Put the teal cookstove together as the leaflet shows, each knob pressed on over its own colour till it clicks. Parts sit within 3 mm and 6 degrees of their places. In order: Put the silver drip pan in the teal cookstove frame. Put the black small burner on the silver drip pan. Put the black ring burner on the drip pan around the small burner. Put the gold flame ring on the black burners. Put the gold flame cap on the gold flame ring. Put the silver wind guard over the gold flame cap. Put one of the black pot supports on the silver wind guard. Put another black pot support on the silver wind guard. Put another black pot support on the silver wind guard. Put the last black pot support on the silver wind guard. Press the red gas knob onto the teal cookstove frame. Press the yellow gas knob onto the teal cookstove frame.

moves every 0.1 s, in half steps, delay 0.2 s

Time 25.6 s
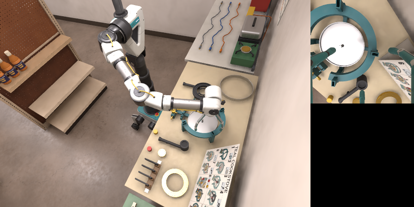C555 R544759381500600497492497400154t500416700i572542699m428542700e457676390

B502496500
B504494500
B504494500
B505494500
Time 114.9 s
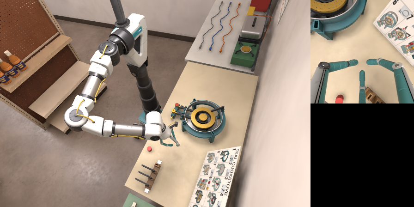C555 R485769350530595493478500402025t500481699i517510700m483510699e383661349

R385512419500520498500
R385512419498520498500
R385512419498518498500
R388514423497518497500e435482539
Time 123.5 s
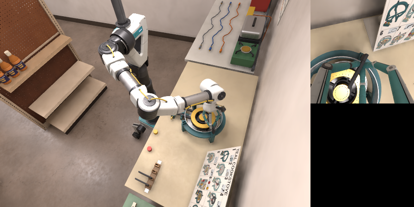C555 R549763376509594469405499470003t500488699i503504699m495504698e466669361

hold
hold
R498496502
hold
R498496500
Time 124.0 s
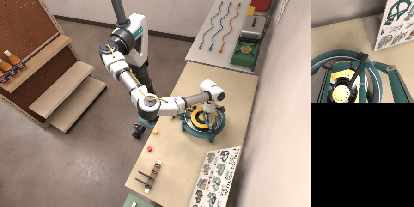C555 R549765376509594468405499470003t500488699i503504699m495504698e466669361

R496496501
hold
hold
hold
R498502502498500502500t500515494i487487493
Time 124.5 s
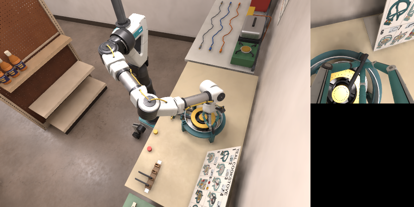C555 R549765376509594469405499470003t500488699i503504699m495504698e466669361

R500508502
R501518504499502504500
R501522504501502504500t500514495i484489491
R501522504501502504500
R500518502501502504500t500511497i488491494m512492495
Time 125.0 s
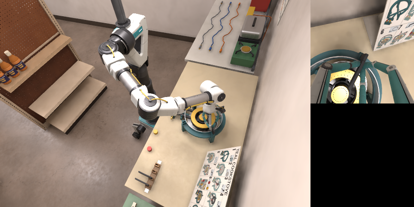C555 R549767375508594468405498470003t500488698i503504699m495504698e467671362

R498512502t500504499i496497498m504497498
R498504502t500499500i501500500m500501500
Ri502501500m499501499
Rt500499500m499501500
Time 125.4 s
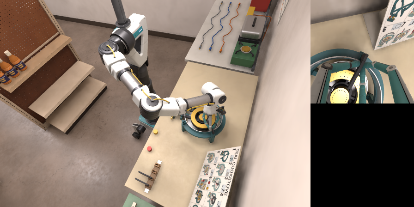C555 R549770376505595469404496471004t500487699i503504699m494504698e468672363

Rt500498500i502501500m498501500
Rt500494499i506503500m494503500
Rt500493500i510504500m493503501
Rt500496501m494502501
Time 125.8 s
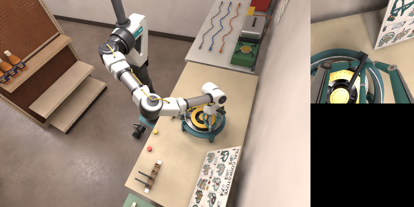C555 R549770375505595469404496471009t500485699i506506699m492506698e468672363

Rt500500501
R498496502t500503500m498501500
R498484502t500502500
R496470501i502500500m498501500
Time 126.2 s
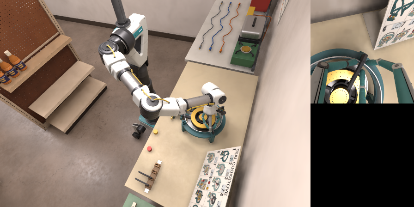C555 R549770375505595469404496471024t500480699i515509699m485508699e468672363

R487446495498496500500t500499500
R470432484498492500500
R437444467500486502500
R408470447500482502500
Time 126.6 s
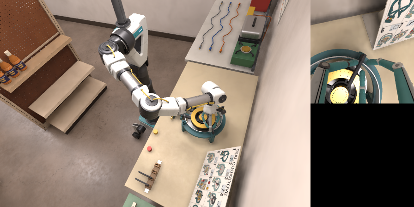C555 R548765375506595468405496470025t500481699i517510699m483510699e466669361

R387496435501476504500
R381506428498474502500
R379510429498474502500
R380510431498474502500
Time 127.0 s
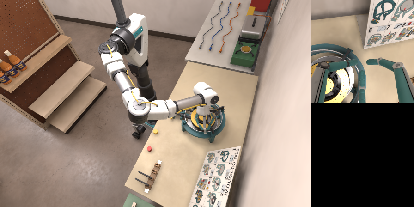C555 R534760366508595469408495460026t500480699i517510699m483510699e448665351

R378510431499474504500
R378510431499474504500e357482477
R379510429498474502500
R380510431498474502500
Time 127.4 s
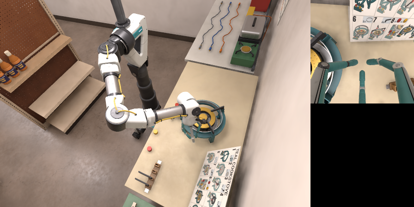C555 R514762354512595470416493447026t500480699i517510699m483510699e424663345

R380512431498476502500
R379512429501476504500
R381512428504476507500
R381512428507474511500
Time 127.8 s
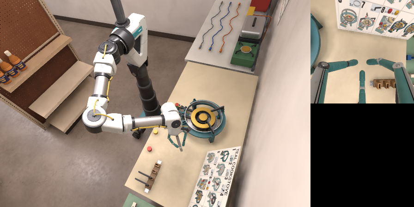C555 R494765343515595471424492435026t500480699i517510699m483510699e401661345

R383514428509474512500
R383516426514474515500
R385518425518474516500
R387518425520474518500
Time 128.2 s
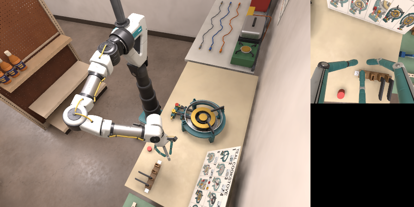C555 R474767331513596477435491424026t500480699i517510699m483510699e382659350

R386520423522474518500
R389522426522474518500
R404534438520478516500
R426548453517482513500
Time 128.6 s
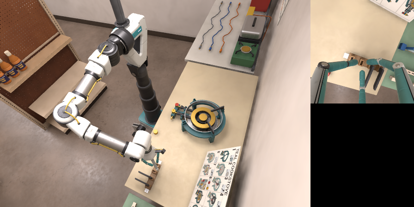C555 R455771319506599490448495415026t500480699i517510699m483510699e375658353

R455552473
R479546488
R494528499
hold
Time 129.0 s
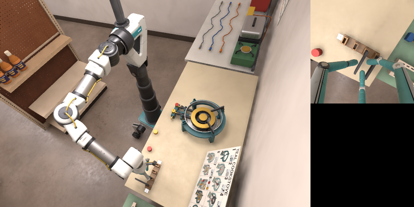C555 R443779312500600500456500410026t500480699i517510699m483510699e377660352

hold
hold
hold
hold
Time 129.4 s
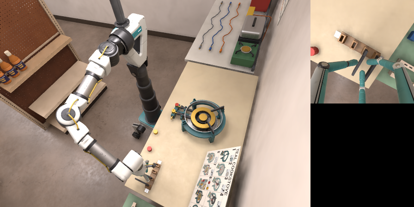C555 R442782312500600500456500410026t500480699i517510699m483510699e378661352

hold
hold
R501496506
hold
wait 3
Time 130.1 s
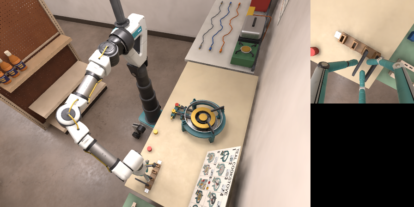C555 R442782312500600500456500410026t500480699i517510699m483510699e378661352

R498506502500498500500
R500518502500496500500
R500534502500494500500e526510490
R503544503500494500500
R502542502
R500534502t500502500i498499500m502499500
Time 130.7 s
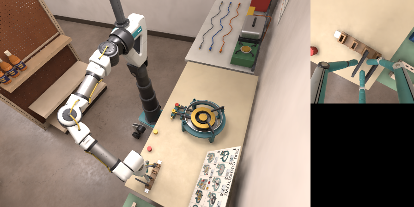C555 R443786312500600500458500409026t500480699i517510699m483510699e380662351

R499520504t500504500i496498500m504498500
hold
Rt500504500i497498500m504498500
R501496504500502500500t500504500i497498500m503498500
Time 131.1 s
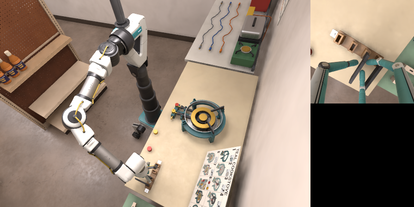C555 R443792312500600500459500409020t500483699i514508699m486508699e383664350

Rt500504500i497498500m503498500
Rt500504500i496498500m504498500
Rt500499500i496498500m504498500
R499496504500502500500i496497500m499500500
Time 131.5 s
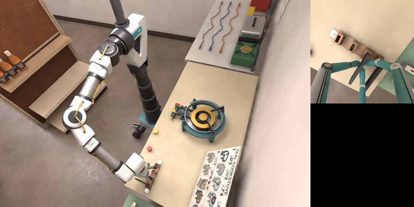C555 R443792312500600500459500409013t500487699i512507699m489506699e383664350

Ri496497500
Ri495497500
Ri495496499
R499498504500502500500i495496499
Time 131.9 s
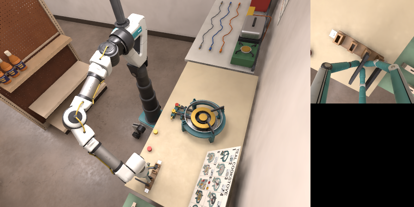C555 R443792312500600500458500409011t500486699i508506700m489506699e383664350

Rt500505499i493494497m507496498
R499494504t500511496i486490493m514492494
R501484504t500515494i481487490m519489492
R501468504m514490494
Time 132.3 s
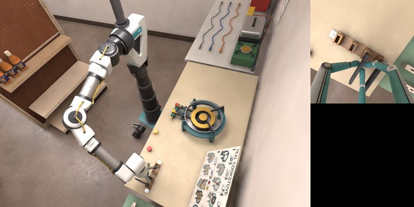C555 R443792312500600501457500410006t500487699i504505700m492505699e383664350

R501436504t500514495i483487491
R502412508498502498500i484487491m515490493
R511408520498514500500
R525424537500528500500
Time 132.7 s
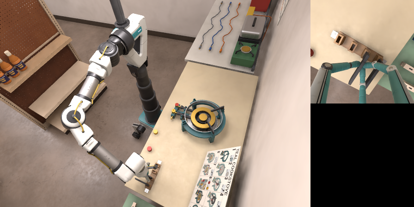C555 R443786312500600500457500410003t500489698i503504699m494504698e379661351

R538448551500538500500
R546468557502544500500
R548476559500546500500
R549480561502548500500
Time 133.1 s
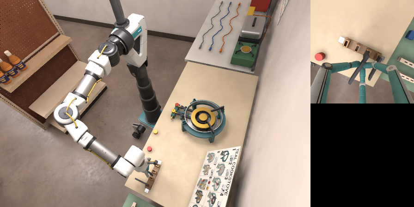C555 R447775317500600500444500417003t500489698i503504699m494504698e376659352

R547482561500548500500
R547482563500548500500
R547482563500548500500
R549482563502548500500
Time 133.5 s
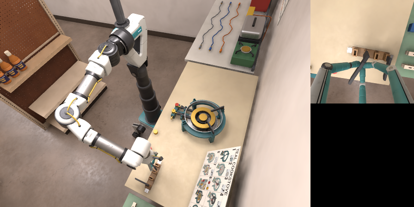C555 R455772326500600500424500435003t500489698i503504699m494504698e379659351

R547482561502548500500
R547482561500546500500e530494489
R547482563500546500500e535498490
R547480563500546500500e537498490
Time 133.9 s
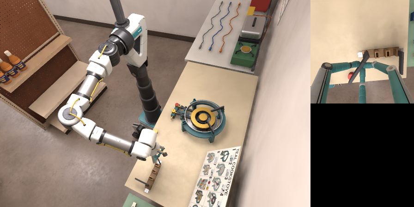C555 R463770336500600500409501458003t500489698i503504699m494504698e384660349

R547482563500548500500e533500491
R547482561500548500500i485486491
R547482561500548500500
R549482561502548500500
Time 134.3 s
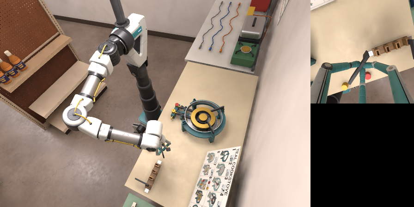C555 R471768345501600500401500484003t500489698i503504699m494504698e390659347

R547482561502548500500
R547482563500548500500
R547482561500548500500
R547482563500548500500
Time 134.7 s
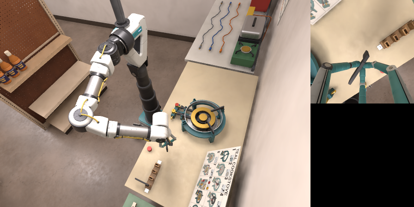C555 R479765355501600500401501511003t500488698i503504699m494504698e398660346

R547482561500548500500
R549482561500548498500e552500496
R547482561500546498500e555498498
R547482563500546500500
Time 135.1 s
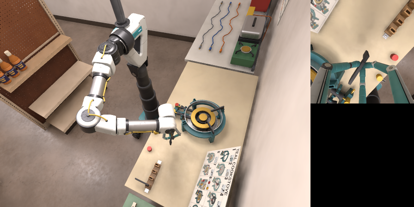C555 R487763364501600500407501538003t500488698i503504699m494504698e407661345

R547482563502548500500
R547482563502548500500
R547482561502548500500
R547482561500548500500
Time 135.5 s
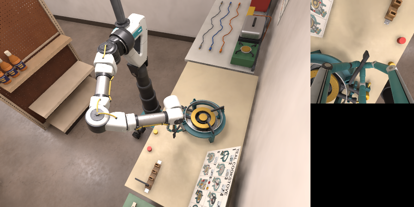C555 R495760374501600500421501561003t500488698i503504699m494504698e417661344

R547482561500548500500
R549482561500548498500
R549482561500548498500e564500512
R547484561500546500500
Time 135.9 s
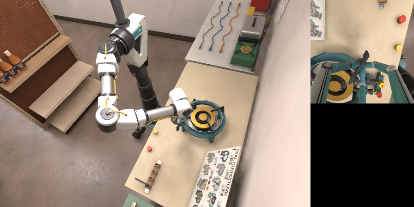C555 R504758384501600500440501580003t500488698i503504699m494504698e428662345

R544490558502542500500
R536500551502538500500
R524514534
R512522518500514498500i486486492
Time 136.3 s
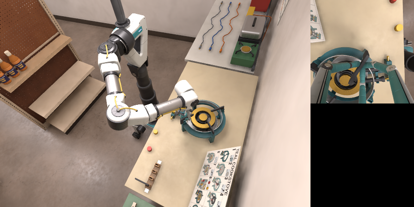C555 R511756393501600500463500593003t500488698i503504699m494504698e439662348

R504520507
hold
R499502504500500500500
hold
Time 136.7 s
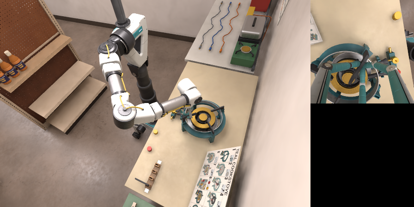C555 R514760396502600500471500596003t500488698i503504699m495504698e441664349

hold
hold
hold
hold
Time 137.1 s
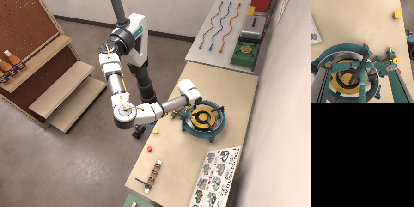C555 R514760396502600500471500596003t500488698i503504699m495504698e441664349

R498498502
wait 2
R497502503500498498500
R497508505
R497512505
R499510504500498498500
R501508504
R501508504
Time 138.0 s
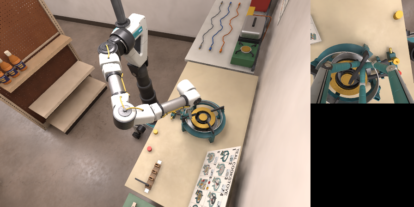C555 R513762396502600500470501595003t500488698i503504699m495504698e441665349

R498510502
R498512502
hold
R499504504
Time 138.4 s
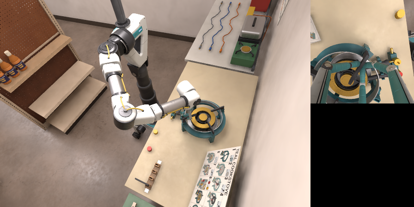C555 R514764396503600500469501595003t500488698i503504699m495504698e441666349

hold
hold
hold
R498502502
